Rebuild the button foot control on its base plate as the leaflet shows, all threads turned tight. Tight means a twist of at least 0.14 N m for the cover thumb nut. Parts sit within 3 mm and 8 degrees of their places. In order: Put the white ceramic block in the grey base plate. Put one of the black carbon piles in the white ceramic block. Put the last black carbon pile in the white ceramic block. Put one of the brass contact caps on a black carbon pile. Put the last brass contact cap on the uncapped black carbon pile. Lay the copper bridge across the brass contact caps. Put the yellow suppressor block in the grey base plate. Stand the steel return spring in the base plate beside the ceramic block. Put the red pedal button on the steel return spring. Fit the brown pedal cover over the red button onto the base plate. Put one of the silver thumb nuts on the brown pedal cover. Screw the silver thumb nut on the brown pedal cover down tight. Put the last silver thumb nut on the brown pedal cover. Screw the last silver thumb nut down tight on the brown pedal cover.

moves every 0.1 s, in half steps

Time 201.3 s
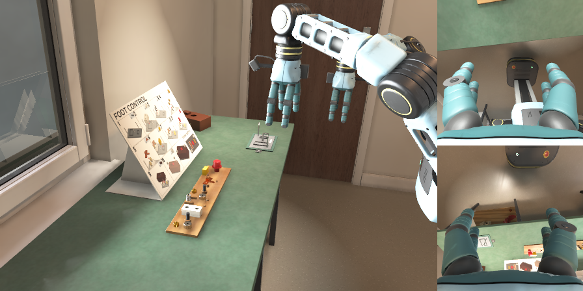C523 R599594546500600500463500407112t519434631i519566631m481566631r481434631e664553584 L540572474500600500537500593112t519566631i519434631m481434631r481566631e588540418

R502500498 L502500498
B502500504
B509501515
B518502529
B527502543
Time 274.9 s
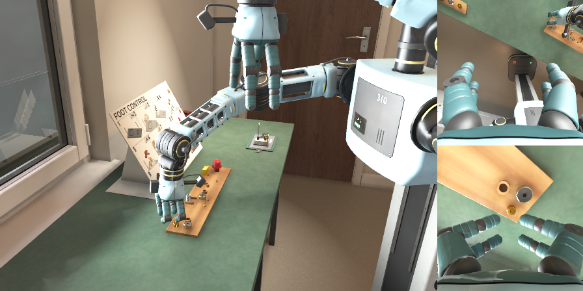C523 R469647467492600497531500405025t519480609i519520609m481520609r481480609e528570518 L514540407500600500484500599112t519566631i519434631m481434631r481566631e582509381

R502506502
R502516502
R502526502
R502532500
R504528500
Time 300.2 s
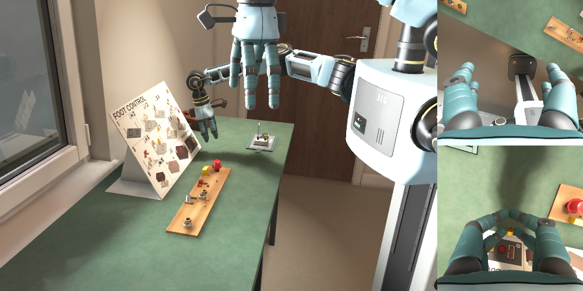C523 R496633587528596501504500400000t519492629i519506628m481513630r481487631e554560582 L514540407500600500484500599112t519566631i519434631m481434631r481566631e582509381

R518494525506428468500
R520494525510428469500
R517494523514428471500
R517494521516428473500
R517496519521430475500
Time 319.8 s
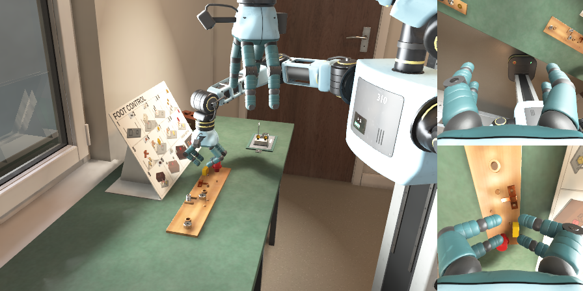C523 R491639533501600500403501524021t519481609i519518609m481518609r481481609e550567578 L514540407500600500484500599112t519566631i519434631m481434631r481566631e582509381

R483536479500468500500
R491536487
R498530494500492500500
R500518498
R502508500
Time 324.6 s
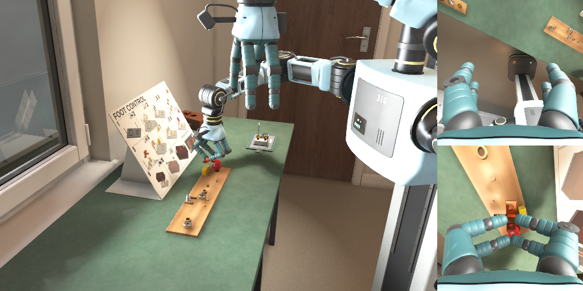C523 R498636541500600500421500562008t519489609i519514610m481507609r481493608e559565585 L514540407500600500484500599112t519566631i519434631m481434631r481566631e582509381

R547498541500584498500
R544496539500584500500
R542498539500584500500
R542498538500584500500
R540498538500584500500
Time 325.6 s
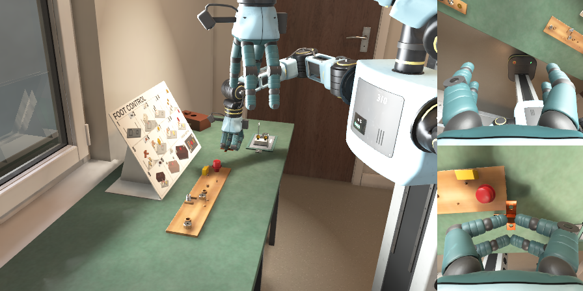C523 R515636558500600499537501593008t519489609i519514610m481507609r481493608e581564594 L514540407500600500484500599112t519566631i519434631m481434631r481566631e582509381

R530496538502584500500
R528496540502584500500
R529498542500584500500
R527496542500584500500e538502504 Le498500498
R525496545500584500500
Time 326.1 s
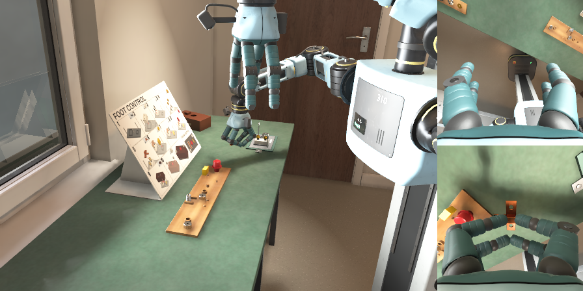C523 R521635568500600500585501552008t519489609i519514610m481507609r481493608e590562596 L514540407500600500484500599112t519566631i519434631m481434631r481566631e582509381

R525496545500584500500
R525498547500584498500
R525498549502584498500
R523496551502584500500
R523496553502584500500e532500500
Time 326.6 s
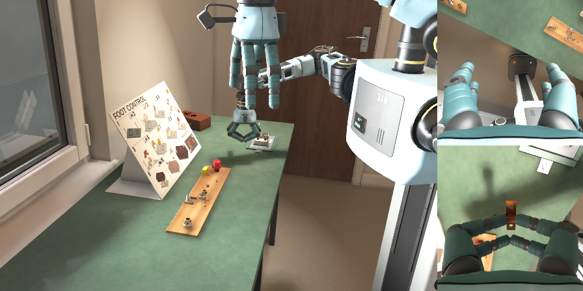C523 R526635578500600500600500490008t519489609i519514610m481507609r481493608e598562596 L514540407500600500484500599112t519566631i519434631m481434631r481566631e582509381

R523496555500584500500e532502500
R525498557500584500500e530504498
R525498557500582500500e530500498
R528496558502582500500e528500498
R528496558502584500500e526500496
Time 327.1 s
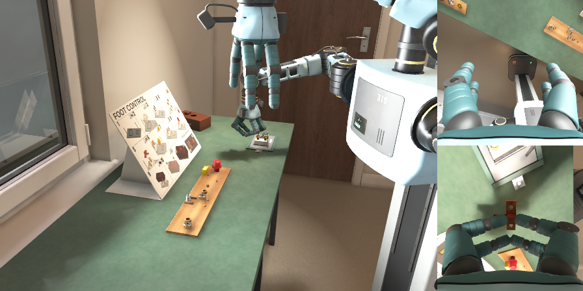C523 R531634591500600500574500433008t519489609i519514610m481507609r481493608e606562595 L514540407500600500484500599112t519566631i519434631m481434631r481566631e582509381

R530496560502584500500e524502497
R530498562500584500500e524500497
R532496562500582500500e522504493
R532496560500576500500
R529496554502570500500
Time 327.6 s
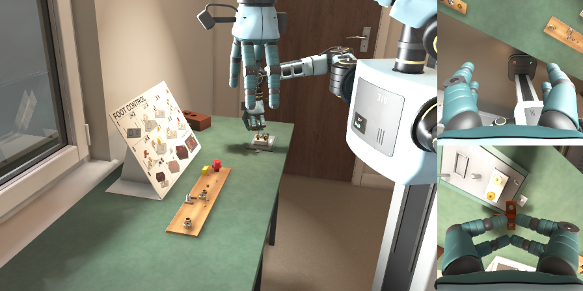C523 R537634605500600500520500402008t519489609i519514610m481507609r481493608e611563594 L514540407500600500484500599112t519566631i519434631m481434631r481566631e582509381

R527498546502562500500
R522500539502554500500
R520504531500542500500
R518508525500534500500
R513514517500522500500
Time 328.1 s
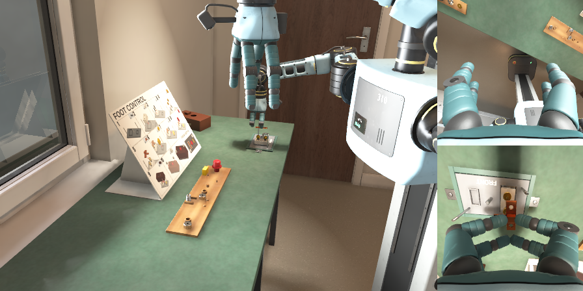C523 R542635614500600500481500402008t519489609i519514610m481507609r481493608e614562593 L514540407500600500484500599112t519566631i519434631m481434631r481566631e582509381

R509516509502512500500
R504512502
hold
hold
R502498500500500500500
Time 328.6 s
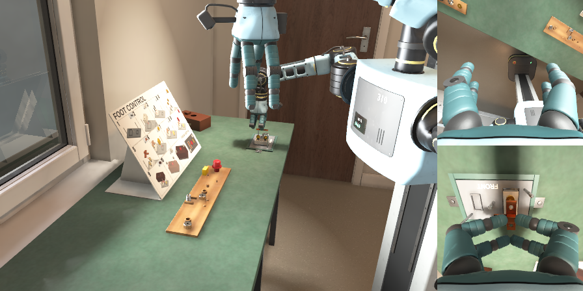C523 R543637615500600500476500403008t519489609i519514610m481507609r481493608e613562593 L514540407500600500484500599112t519566631i519434631m481434631r481566631e582509381

R502498500
hold
hold
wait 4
R502506498
R504516500e498506502
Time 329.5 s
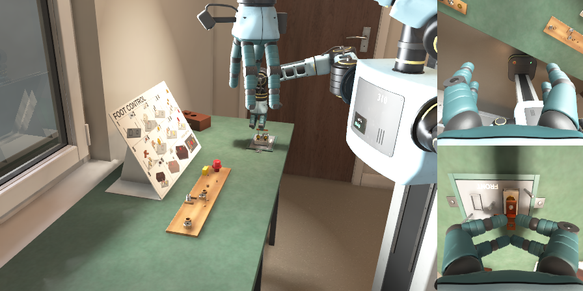C523 R543638615500600500476500403008t519489609i519514610m481507609r481493608e613562593 L514540407500600500484500599112t519566631i519434631m481434631r481566631e582509381

R504526500e496508502
R504530500e494510502 Le498502504
R502526498
R502518498
R502510498
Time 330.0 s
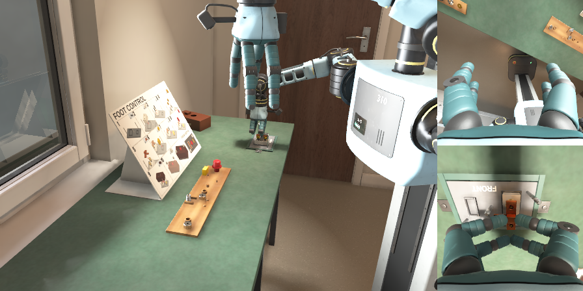C523 R543644615500600500476500403008t519489609i519514610m481507609r481493608e612563594 L514540407500600500484500599112t519566631i519434631m481434631r481566631e582510381

hold
hold
hold
hold
R502498498500498500500t500501499i500498499m500500499
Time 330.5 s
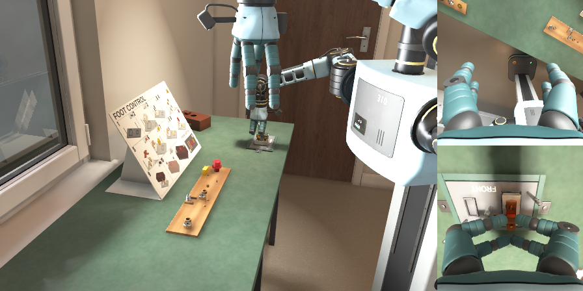C523 R543644615500600500476500403008t519489609i519514610m481507609r481493608e612563594 L514540407500600500484500599112t519566631i519434631m481434631r481566631e582510381

R502496498t500501500i500499500m500500499r500501500
Rt500498500i500502500m500502500r500498500
Rt500496500i500504500m500504500r500496500
Rt500493499i500507499m500509500r500490500
Rt500494500m500509500
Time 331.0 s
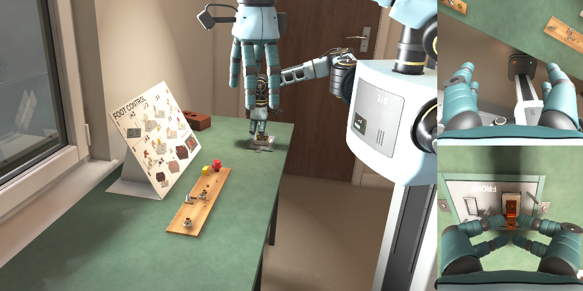C523 R543644615500600500477500403018t519484609i519518610m481512608r481488608e612563594 L514540407500600500484500599112t519566631i519434631m481434631r481566631e582510381

Rt500497500i500501499
hold
Rr500498501
R502496500i500498500
R502488500
R502476500
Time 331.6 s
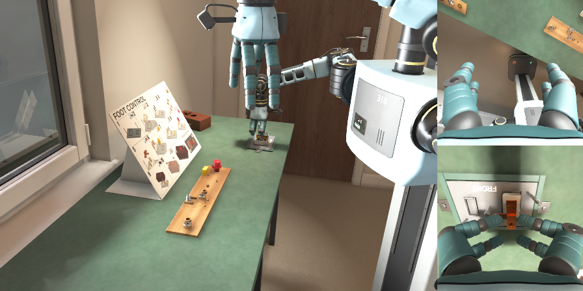C523 R543643615500600500476500403019t519482609i519518609m481517609r481483609e612563594 L514540407500600500484500599112t519566631i519434631m481434631r481566631e582510381

R502462498
R502454498
R502460498m500500501
R502470498
hold
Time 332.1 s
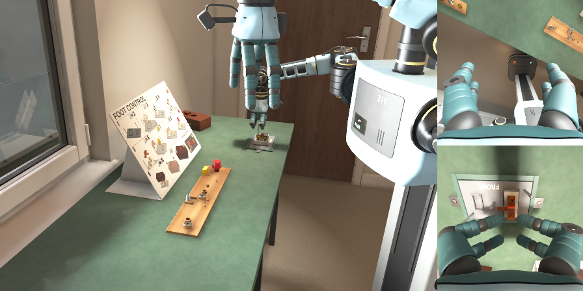C523 R543636615500600500476500403019t519482609i519517609m481517609r481482609e614562593 L514540407500600500484500599112t519566631i519434631m481434631r481566631e582510381

hold
hold
hold
Rt500498503i500502503m500502503r500498503
Rt500488513i500512513m500512513r500488513
Rt500473521i500530521m500530521r500471521
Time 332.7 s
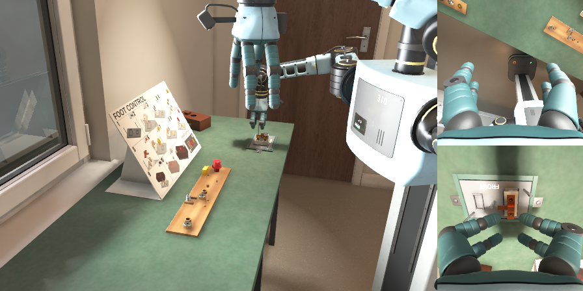C523 R543635615500600500476500403024t519480613i519520612m481520613r481480613e614562593 L514540407500600500484500599112t519566631i519434631m481434631r481566631e582510381

Rt500461519i500541519m500541519r500459519
Rt500463510i500537511m500538511r500463511
Ri500523503m500523503r500477503
Ri500513500m500513500r500487500
Rm500505499
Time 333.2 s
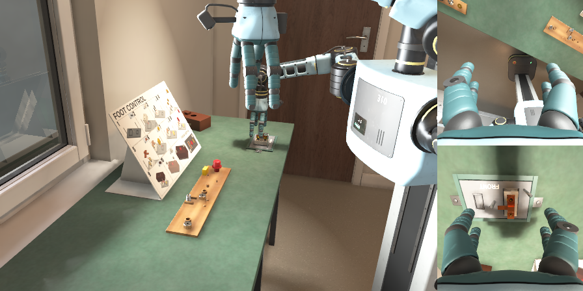C523 R543635615500600500477500403112t519435631i519564631m481564632r481436631e614562593 L514540407500600500484500599112t519566631i519434631m481434631r481566631e582510381

Rt500499500
R500492496
R496482492
R480478473t500512500i500488500m500488500r500512500
R459480446e476504507
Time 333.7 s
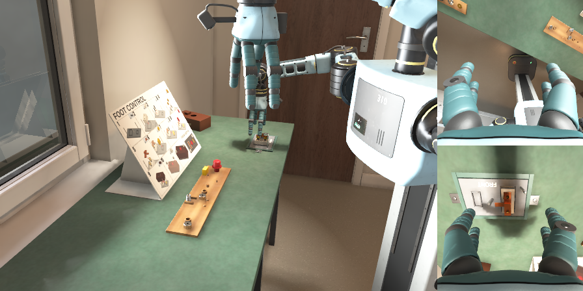C523 R541633612500600500477500403106t519440632i519562632m481561631r481438632e614562593 L514540407500600500484500599112t519566631i519434631m481434631r481566631e582510381

R437488422500502500500t500511500m500488500e457506513
R424496406t500510499i500490499m500489499r500509499e440506510
R420504399t500511500i500490500m500489500r500510500e426506510
R417506395498502502500t500511500i500489500m500489500r500510500
R417506395498504502500t500512500i500489500m500488500r500511500
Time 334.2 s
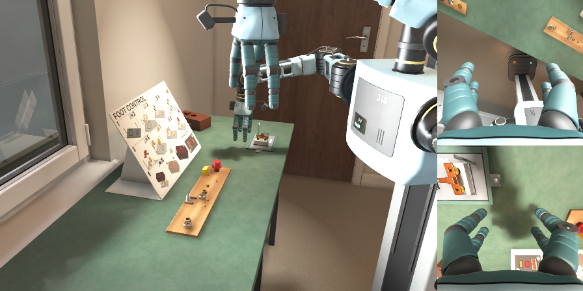C523 R524633592501600500475500403074t519456631i519546631m481544631r481453632e601563596 L514540407500600500484500599112t519566631i519434631m481434631r481566631e582509381

R417506395t500512500i500489500m500488500r500510500
R420506397t500512500i500489500m500488500r500510500
R420506397500502502500t500510500i500489500m500489500r500511500
R420506397t500505500i500489500m500495500r500511500
R417506395500504500500t500503500i500495500m500495500r500505500
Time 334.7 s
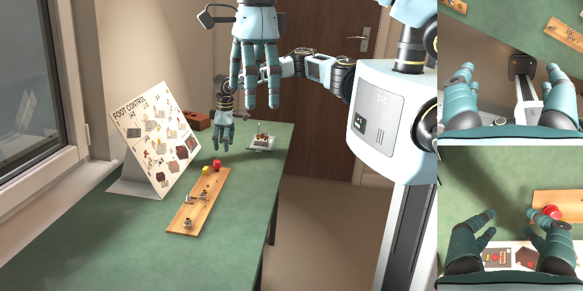C523 R505634569500600500473501404045t519471631i519531631m481531631r481468632e579564594 L514540407500600500484500599112t519566631i519434631m481434631r481566631e582509381

R420506397i500495500r500506500
R420506399t500504499i500496499m500494499r500504499e397502454
R428510408498502502500t500501500i500499500m500499500r500501500
R439512422i500499500r500501500
R458516442500502502500m500501500r500501500
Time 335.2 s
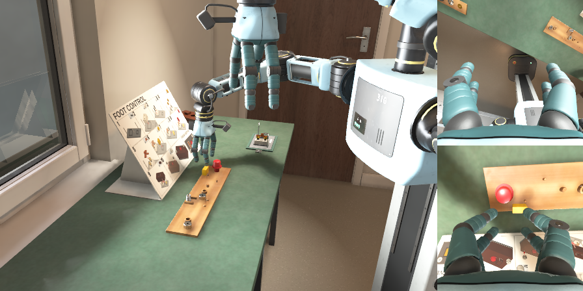C523 R489637549501600500471500404040t519472631i519528631m481528631r481471632e557565584 L514540407500600500484500599112t519566631i519434631m481434631r481566631e582509381

R476518465
R489516485
hold
hold
hold
hold
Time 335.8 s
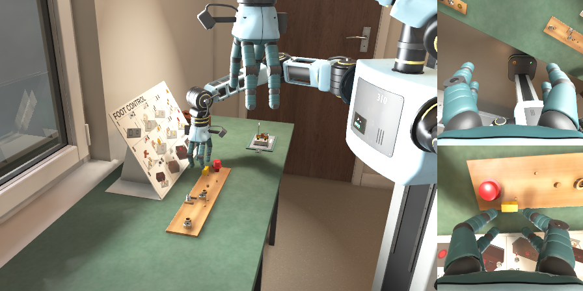C523 R487640546500600500471500404040t519472631i519528631m481528631r481472631e553566580 L514540407500600500484500599112t519566631i519434631m481434631r481566631e582509381

R502506500
R502514500
R502524500
R502528500500500502500
R502524500
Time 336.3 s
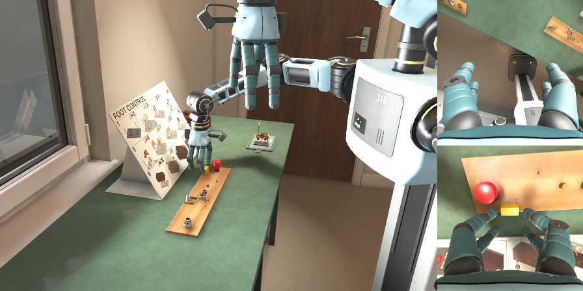C523 R487644546500600500471500404040t519472631i519528631m481528631r481472631e552567580 L514540407500600500484500599112t519566631i519434631m481434631r481566631e582509381

R502516498
R502508498
hold
hold
Rt500506500i500493500m500494500r500507500
Rt500502500i500497500m500498500r500503500
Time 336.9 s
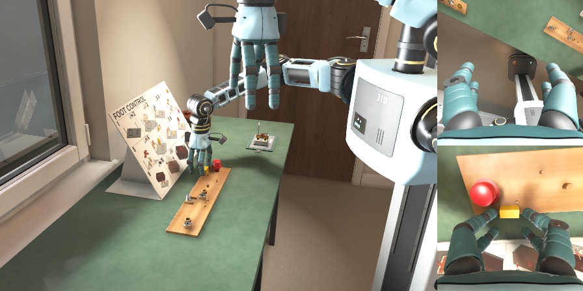C523 R487646546500600500471500404038t519473631i519527631m481527631r481473631e552568580 L514540407500600500484500599112t519566631i519434631m481434631r481566631e582509381

Rt500505499i500492498m500493499r500508498
Rt500506500i500494500m500495500r500506500
Rt500505500
Rt500499500i500501500m500496500
Rt500501500i500499500m500498500r500501500
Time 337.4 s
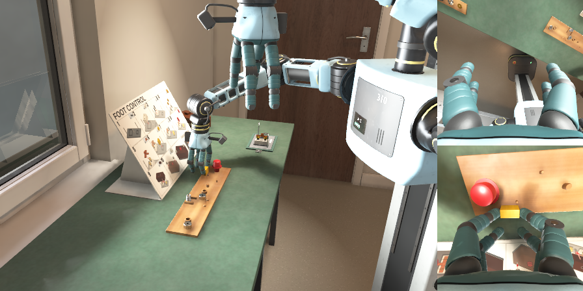C523 R487646546500600500471500404029t519477631i519522631m481520631r481481631e552568580 L514540407500600500484500599112t519566631i519434631m481434631r481566631e582509381

Rt500505498i500494498m500496499r500504498
Rt500509498i500488497m500492498r500509497
Rt500510497i500485495m500489496r500512495
hold
Rt500509497i500485495
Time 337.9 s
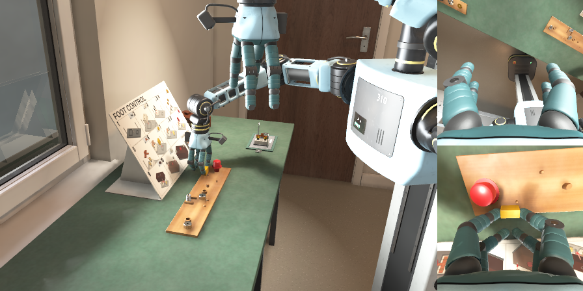C523 R487646546500600500471500404025t519480631i519521631m481510627r481492627e552568580 L514540407500600500484500599112t519566631i519434631m481434631r481566631e582509381

Rr500503499
Rr500501500
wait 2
R502486500
R502470500
R502442500
R502422500
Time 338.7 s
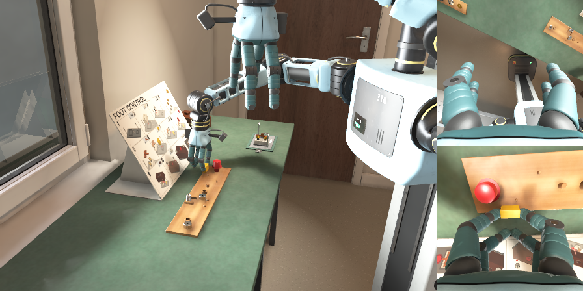C523 R487641546500600500471500404025t519480631i519521631m481509627r481493627e553567581 L514540407500600500484500599112t519566631i519434631m481434631r481566631e582509381

R502414500
R502422498
R502444498
R502462498
R502480500
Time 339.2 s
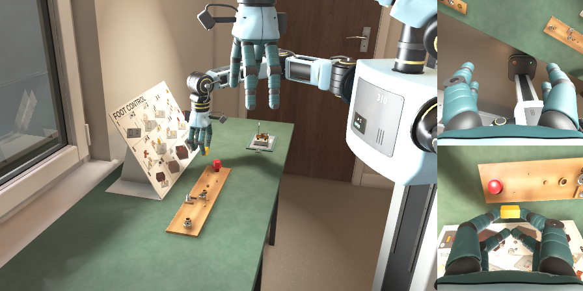C523 R487627546499600500471500404025t519480631i519521631m481509627r481493627e554563582 L514540407500600500484500599112t519566631i519434631m481434631r481566631e582509381

hold
hold
hold
hold
B506503506
B513506513
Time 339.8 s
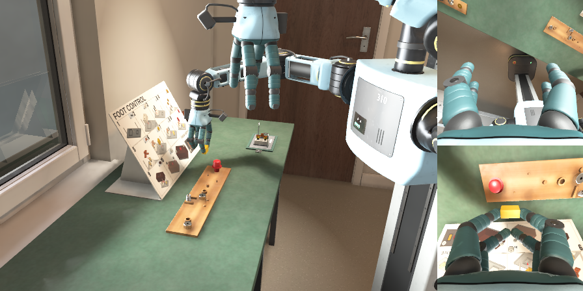C523 R486626546499600500471500404025t519480631i519521631m481509627r481493627e553563581 L514540407500600500484500599112t519566631i519434631m481434631r481566631e582509380

B516507516
B510505510
hold
hold
hold
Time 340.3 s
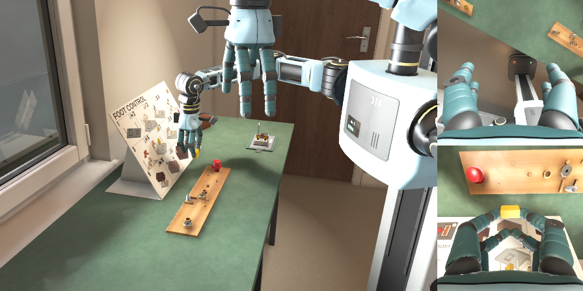C523 R480626538500600500474500403025t519480631i519521631m481509627r481493627e546563576 L512540400500600500481500598112t519566631i519434631m481434631r481566631e581509376

hold
hold
hold
hold
hold
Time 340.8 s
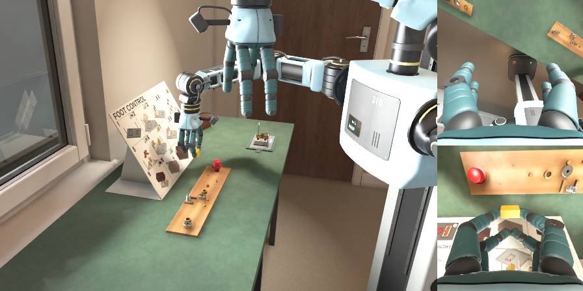C523 R479626538500600500474500403025t519480631i519521631m481509627r481493627e546563576 L511540400500600500481500598112t519566631i519434631m481434631r481566631e581509376

hold
hold
hold
R502486500
R504474502
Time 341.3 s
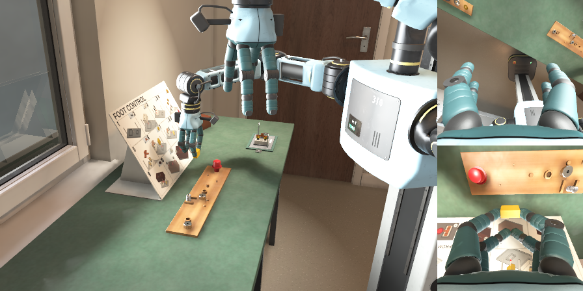C523 R480625538500600500474500403025t519480631i519521631m481509627r481493627e546563576 L511540400500600500481500598112t519566631i519434631m481434631r481566631e581509376

R515468515500508500500
R526472534500516500500
R546480561500528500500
R561490582500538500500
R572498596500544500500
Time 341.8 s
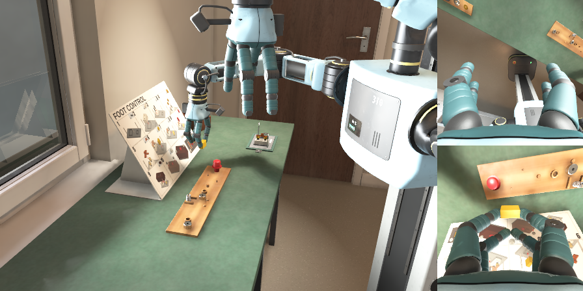C523 R486620548499600500460500408025t519480631i519521631m481509627r481493627e555562582 L512540400500600500481500598112t519566631i519434631m481434631r481566631e581509376

R574502602500546500500
R574504602500546498500
R574506602500546498500
R576508602500546498500
R578508599502546498500
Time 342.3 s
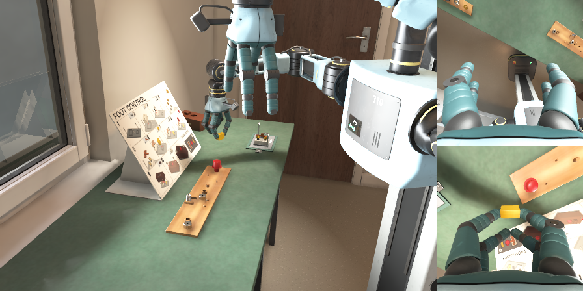C523 R502622570499600500431499427025t519480631i519521631m481509627r481493627e576563590 L512540400500600500481500598112t519566631i519434631m481434631r481566631e581509376

R578506599502546498500e589504507
R578506599502546500500e584504505
R578506599500546500500e580506499
R578506599500546500500e574504496 Le498500502
R578506597500546498500e566504492
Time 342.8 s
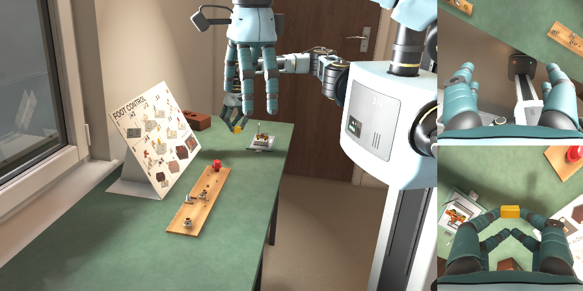C523 R519624593499600500410499456025t519480631i519521631m481509627r481493627e596563591 L512540400500600500481500598112t519566631i519434631m481434631r481566631e580510377

R578506597502546498500
R578508595502546498500
R578506595502546500500
R578506595502546500500e539500490
R580506595502546500500e535504490
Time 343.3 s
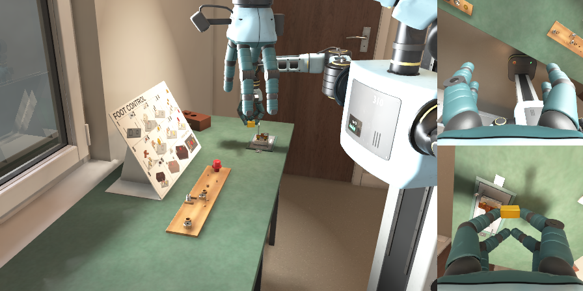C523 R536625614500600500401500490025t519480631i519521631m481509627r481493627e608563589 L512540400500600500481500598112t519566631i519434631m481434631r481566631e580509376

R580510595500546500500e526504492
R578516591500546500500e520506493
R567526580502540500500e512508495
R554536565502532500500
R534548540502520500500
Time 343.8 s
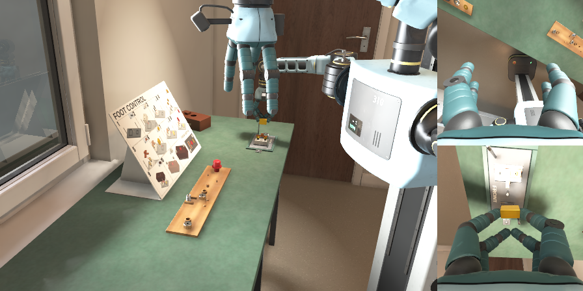C523 R551630633500600499402500522025t519480631i519521631m481509627r481493627e612565588 L512540400500600500481500598112t519566631i519434631m481434631r481566631e580509376

R517552519
R506546506
R502534500
R502518498
hold
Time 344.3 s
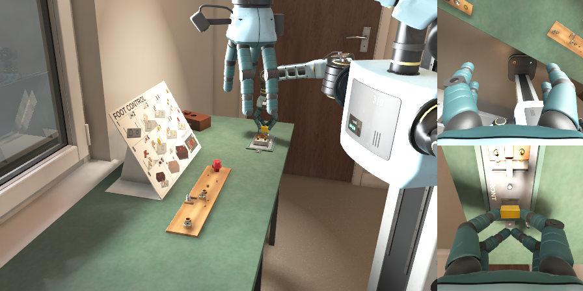C523 R553640636500600500403500526025t519480631i519521631m481509627r481493627e610566588 L512540400500600500481500598112t519566631i519434631m481434631r481566631e580509376

hold
hold
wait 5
R502508498
R502516498500502500500
R502526498
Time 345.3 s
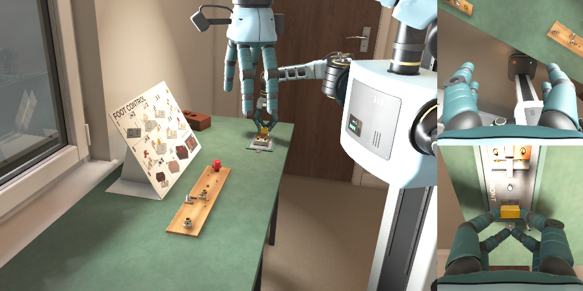C523 R553641636500600500403500526025t519480631i519521631m481509627r481493627e610567588 L512540400500600500481500598112t519566631i519434631m481434631r481566631e580509376

R500530500
R500526500e490512503
R502518498e496510500
R502508498e498508500
hold
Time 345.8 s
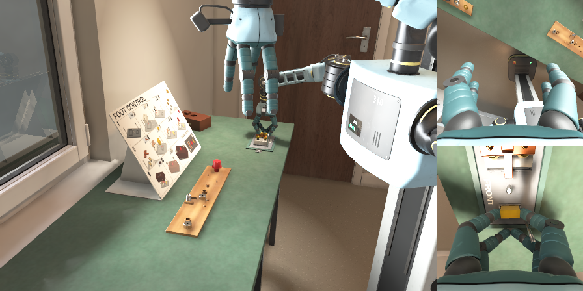C523 R553646636500600500404500526025t519480631i519521631m481509627r481493627e609568589 L512540400500600500481500598112t519566631i519434631m481434631r481566631e580509376

hold
hold
R502500500500498500500t500506499i500488496
Rt500502500i500496499
Rt500499500i500501500m500501500r500499500
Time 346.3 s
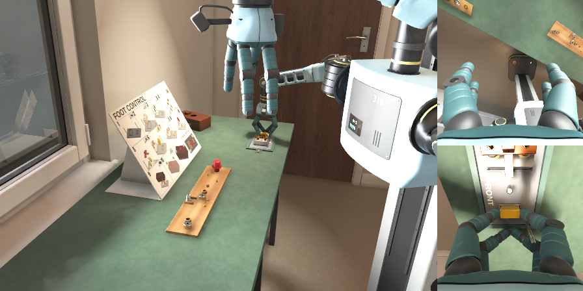C523 R553646636500600500403500526026t519479631i519521631m481509627r481493627e609568589 L512540400500600500481500598112t519566631i519434631m481434631r481566631e580509376

R502498498t500497499i500504500m500503500r500497500
Rt500495500i500505500m500506501r500494501
Rt500493500i500506500m500512503r500486503
Rt500497500i500503500m500513503r500485503
Rt500499500m500511503r500487503
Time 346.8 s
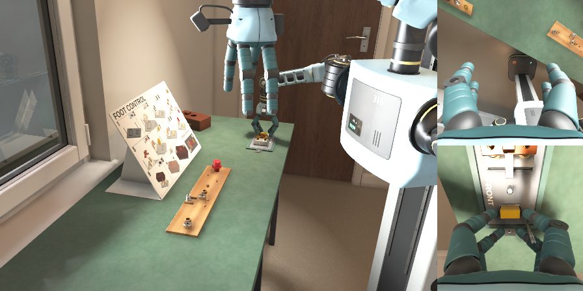C523 R553646636500600500403500526038t519473631i519527631m481520629r481481629e609568589 L512540400500600500481500598112t519566631i519434631m481434631r481566631e580509376

Rm500508502r500491502
hold
R502496500
R502484500
R502466498m500501500
